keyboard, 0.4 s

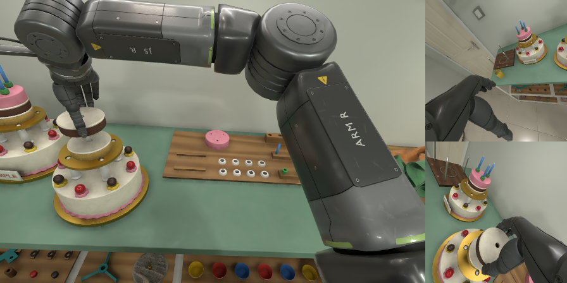R -266 250 387, 0 100 0, -52 0 85, 83, tips 15 -1 125, 21 96 126, 4 97 125, -12 92 122, -28 107 100. L -530 120 25, 0 100 0, 57 0 -82, 96, tips 15 12 123, 21 -106 124, 4 -106 125, -13 -107 122, -28 -104 102. Base. Head -35 30. Camera 476, 5 59 80, 100 -8 0

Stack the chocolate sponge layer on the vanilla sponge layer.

R> d1 f2 s2 x14 L> s1
